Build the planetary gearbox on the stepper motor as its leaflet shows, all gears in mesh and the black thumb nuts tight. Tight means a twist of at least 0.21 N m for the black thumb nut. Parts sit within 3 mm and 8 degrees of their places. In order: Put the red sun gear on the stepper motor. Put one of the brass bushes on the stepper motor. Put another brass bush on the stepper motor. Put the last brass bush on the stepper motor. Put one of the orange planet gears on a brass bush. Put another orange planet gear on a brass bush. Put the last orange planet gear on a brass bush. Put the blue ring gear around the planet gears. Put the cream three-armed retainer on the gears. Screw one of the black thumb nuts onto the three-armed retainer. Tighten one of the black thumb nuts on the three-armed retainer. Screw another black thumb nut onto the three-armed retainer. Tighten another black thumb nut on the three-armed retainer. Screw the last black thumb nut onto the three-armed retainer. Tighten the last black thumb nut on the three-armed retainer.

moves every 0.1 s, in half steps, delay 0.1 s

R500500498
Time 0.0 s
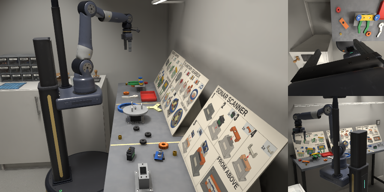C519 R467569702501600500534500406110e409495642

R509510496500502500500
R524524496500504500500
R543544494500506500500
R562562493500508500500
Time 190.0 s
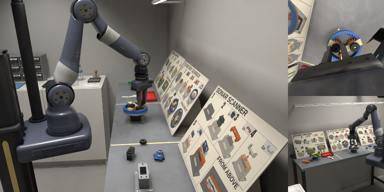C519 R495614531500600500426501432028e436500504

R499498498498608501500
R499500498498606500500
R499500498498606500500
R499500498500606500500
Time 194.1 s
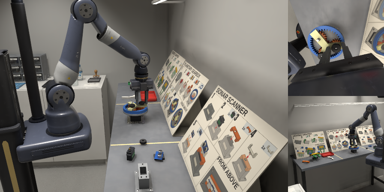C519 R495614531500600500589500546037e436500505

R500500500500392500500
R500500500500392500500
R498500500502400500500
R499498498502414500500
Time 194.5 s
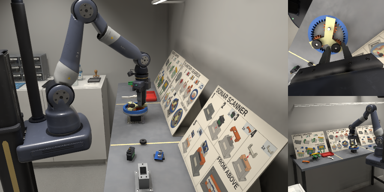C519 R495614531500600500537500593037e436500505

R499498498500436500500
R500498498500468500500
R500500500
hold
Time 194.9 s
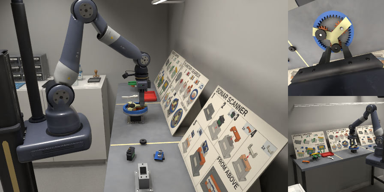C519 R495613531500600500490500600037e436500505

R498500500500500498483
hold
hold
hold
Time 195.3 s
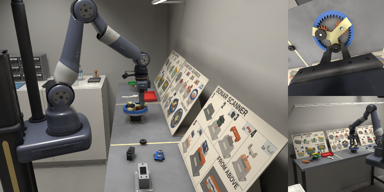C519 R495614531500600500490500599029e436500505

R500498498500506500500
R500498498500526500500
R500498498500550500490
R500498498500574500500
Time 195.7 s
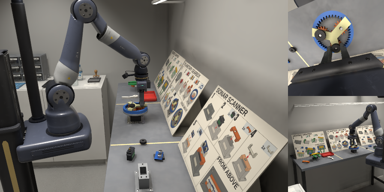C519 R495614531500600500498500600028e436500505

R500498498500592500500
R500498498500600500500
R500498498500602500500
R500498498498600500500
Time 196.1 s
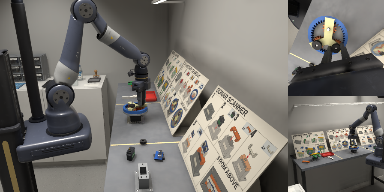C519 R495614531500600500558500582028e436500505

R500498498498598500500
R500498498498602500500
R499498498498602500500
R499498498498600500500
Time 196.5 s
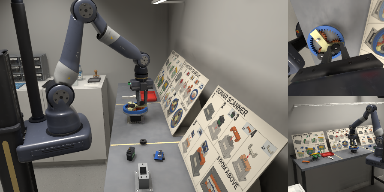C519 R495614531500600500598500520028e436500505

R499498498500600500500
R499498498500600500500
R499498498498600500500
R499498498498600500500
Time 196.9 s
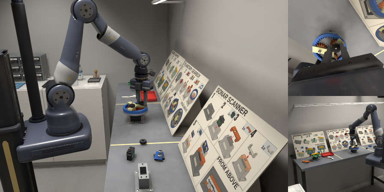C519 R495614531500600500580500440028e436500505

R499498498498600500500
R499498498498600500500
R499498498498602500500
R499498498498600501500
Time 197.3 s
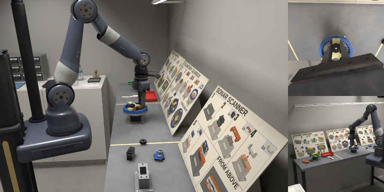C519 R495614531500600500527500404028e436500505

R499498498498600501500
R499498498498600500500
R498498500498594500500
R498498500498578500500
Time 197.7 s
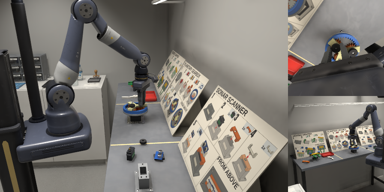C519 R495614531500600501453501412028e436500505

R498498500498564501500
R498498500500556502500
R498498500500552502500
R498498500500550502500
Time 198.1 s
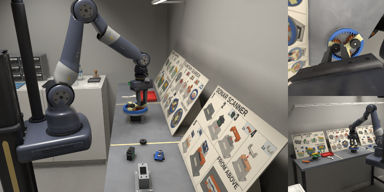C519 R495614531500600500416500446028e436500505

R498498500500550502500
R498498500500536502500
R498498500500524502500
R498498500500520502500
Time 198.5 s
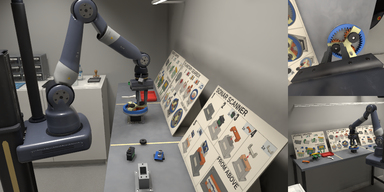C519 R495614531500600500403500476028e436500505

R498500500500496500500
hold
hold
hold
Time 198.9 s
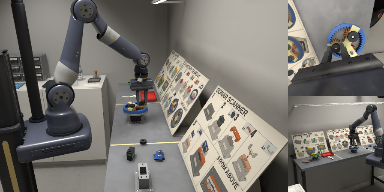C519 R495614531500600500402501479028e436500505

hold
R499500498500498500510
R499500498500498500508
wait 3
R500498500
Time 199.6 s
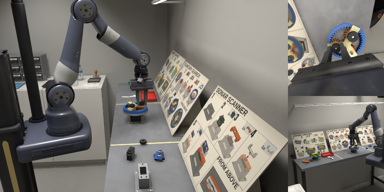C519 R495614531500600500402500478032e436500505

R500496500
R500480500
R499464496500500500509
R499464479500492500500
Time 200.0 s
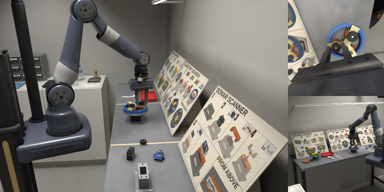C519 R495611531500600500403501477037e434499504

R501468463500484500500
R501480449500476502500
R502490443500468500500
R501498440500464500500
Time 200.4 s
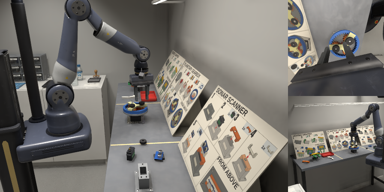C519 R495605522500600500407500464045e430497499

R501498440500462500500
R500498442500464500500
R500500442500464500500
R501502440500464500500
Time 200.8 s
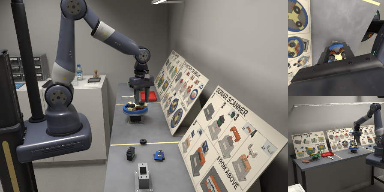C519 R495605511500600500418500443045e429497496

R501502440500464500500
R500504442500466500500
R500506442500464500500
R502508443500464500500
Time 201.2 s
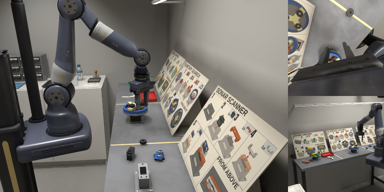C519 R496606499500600501436501423045e428496493

R502512443498464500500
R500516442498464500500
R500520444500464500500
R501524447500464500500
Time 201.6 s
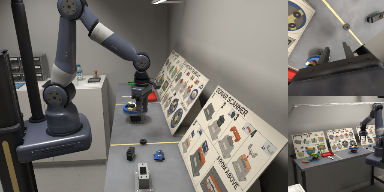C519 R496609486500600500459500409045e430497489

R500528452500466500500
R501534457500466500500
R499542463500464500500
R500550469498464500500
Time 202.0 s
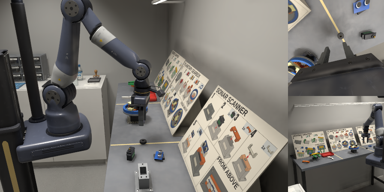C519 R496616474500600501488501401045e437499484

R500556477498466500500
R501552488500476500500
R499540496500488500500
R498524500
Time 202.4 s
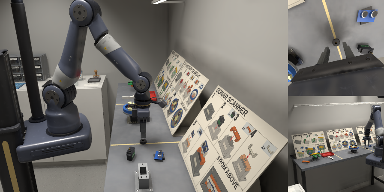C519 R496627471499600500508500400045e444503482

R498512500
R500504500
hold
R500500500
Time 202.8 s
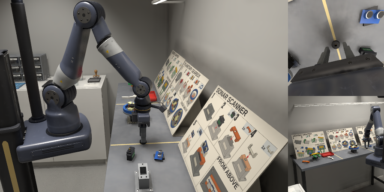C519 R496630470499600500510500400045e447504481

hold
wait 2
R498510500
R498522500500500498491
R500522500
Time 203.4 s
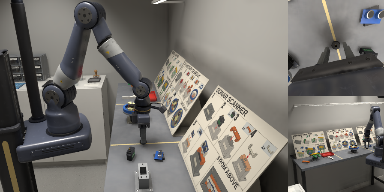C519 R496632470500600500510500400045e448505481

R500514502
hold
R498502500
R498500500500500500484
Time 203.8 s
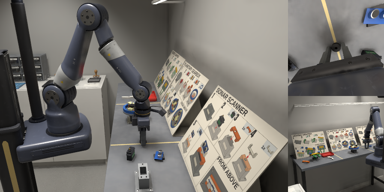C519 R496635471500600500510500400036e450506481

hold
hold
hold
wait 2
R500476500
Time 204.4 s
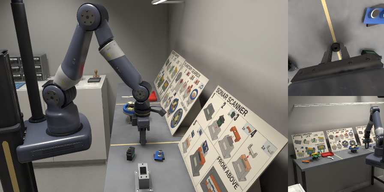C519 R496635471500600500510500400029e450506481

R500452502500496500500
R498434510500484500500
R496426517500472500500
R494432525500464500500
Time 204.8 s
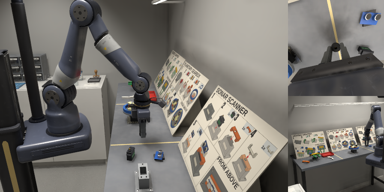C519 R496624472500600500518500402029e444502482

R492446531500462500500
R493454537500462500500
R491460543501464502500
R490466549501464502500
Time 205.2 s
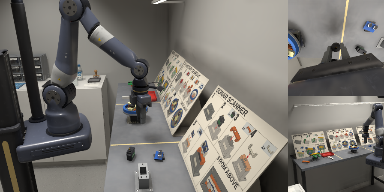C519 R494612479500600500544499410029e433498487

R489472553500462500500
R486478554500462500500
R486482554502464500500
R488486557502464500500
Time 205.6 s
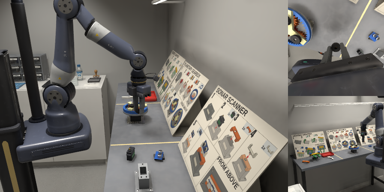C519 R492607491500600499568500426029e426496491

R488488557502464500500
R487492559500462500500
R487494559500462500500
R487498559502464500500
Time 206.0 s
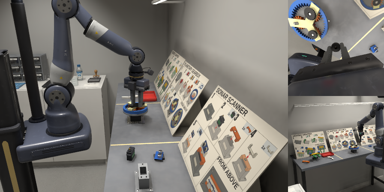C519 R489604504500600499585500448029e423495493

R487498559502464500500
R486500556502464500500
R486500556502464500500
R487500559502462500500
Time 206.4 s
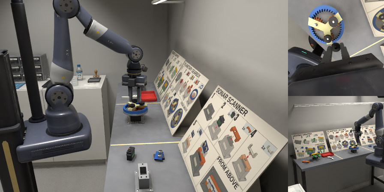C519 R486604516500600500596500473029e422495496

R488500561500462500500
R487502561500462500500
R487506561502466500500
R487514552502474500500
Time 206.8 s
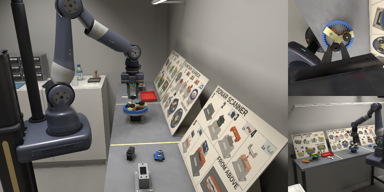C519 R483605530500600499600500502029e423495499

R491522537502486500500
R495520519502494500500
R499512506
R500504500
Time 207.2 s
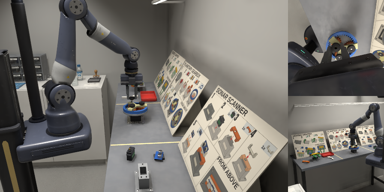C519 R482609537499600500599501511029e426497503

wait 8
R499500498
R499502496
R499506496
R499510498
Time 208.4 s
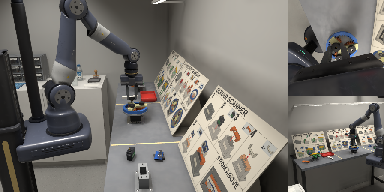C519 R482610537500600500599500511029e427497504

R498510500
R500510500
R500510498
R499506498
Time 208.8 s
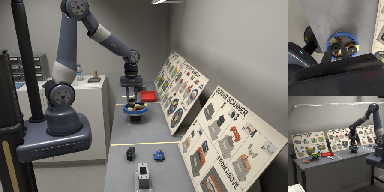C519 R482612537500600500599500511029e428497504

hold
hold
R499504498498524500500
R499504498498552500500
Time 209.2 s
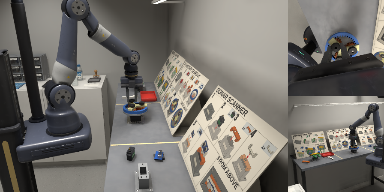C519 R482612537500600500600500509029e428497504

R499504498500576500500
R499504498500594500500
R498504500498606500500
R498504500498606500500
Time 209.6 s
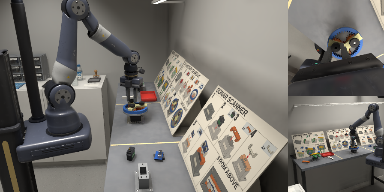C519 R482612537500600500587500451029e428497504

R498504500498606500500
R500504498498608500500
R500504498498608500500
R500504498498608500500
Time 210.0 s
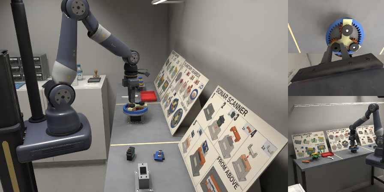C519 R481612537500600501517501401029e428497504

R500504498498606500500
R500504498498608500500
R500504498498606501500
R500504498498608501500
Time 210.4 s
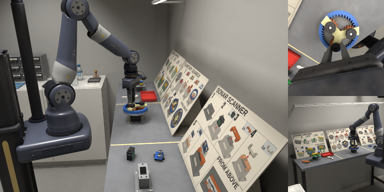C519 R481612538500600501443501418029e428497504

R500504498496606501500
R500504498498604501500
R500504498498606500500
R500504498498608500500
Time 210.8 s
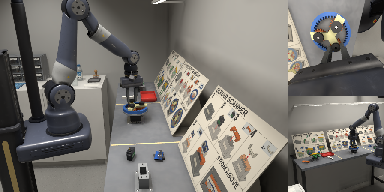C519 R482612538500600501402500483029e428497505

R501504496498608501500
R501502496498602500500
R501502496498586500500
R499502498500566500500
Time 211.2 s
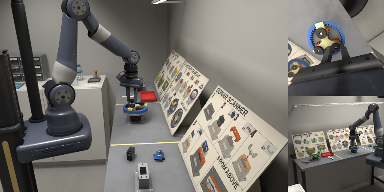C519 R482612538500600500412500547029e428497505

R499502498500536500500
hold
R499502498500504500500
hold
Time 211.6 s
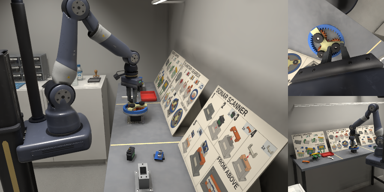C519 R482612538500600501424500565029e428497505

hold
R500500498
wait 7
R500500498500500500510
R500500498500500500508
hold
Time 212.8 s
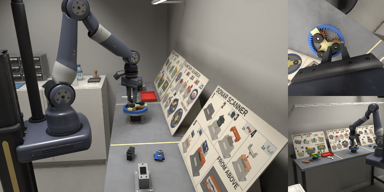C519 R482612538500600501425500566031e428497505

hold
hold
R498500500500484500500
R499502498500460500500
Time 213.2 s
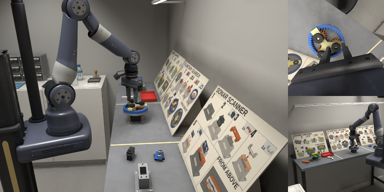C519 R482612538500600501424500565037e428497505

R499502498500434500500
R499500498500412500500
R498500500500398500500
R500500500502392500500
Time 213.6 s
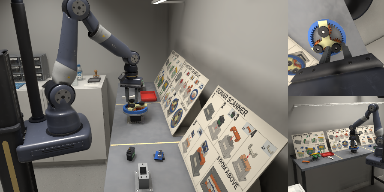C519 R482613537500600500401500516037e428497505

R500500498501392502500
R500498498500392500500
R499498498500392500500
R499500498502394500500
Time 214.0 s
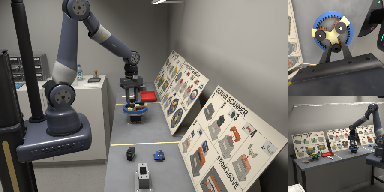C519 R482613537500600500420500440037e428497505

R500500498502394500500
R500500500500392500500
R498498500500394500500
R499498498501394502500
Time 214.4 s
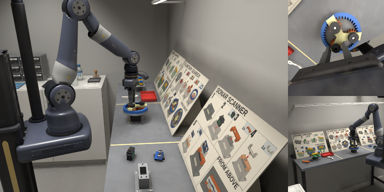C519 R482613537500600500488500401037e428497505

R500500498501394502500
R500500500500392500500
R498500500500394500500
R499498498502392500500
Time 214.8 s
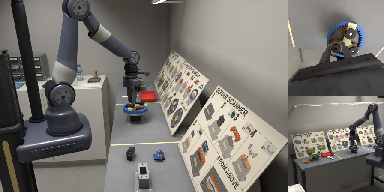C519 R482613537500600500563500422037e428497505

R500500498502392500500
R500500498500394500500
R500500498500394500500
R498498500502392500500
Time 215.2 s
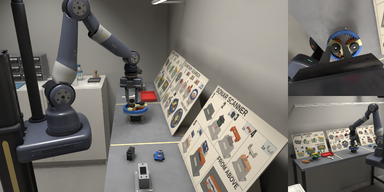C519 R482613537500600500600500491037e428497505

R498498500502394500500
R500498498500392500500
R500500498500392500500
R500500498502394500500
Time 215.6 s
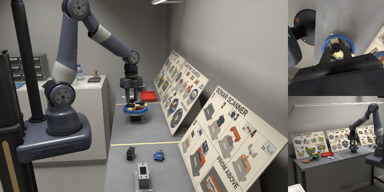C519 R482613537500600500576500566037e428497505

R499500498502392500500
R499498498502392500500
R500498500500406500500
R500500500500426500500
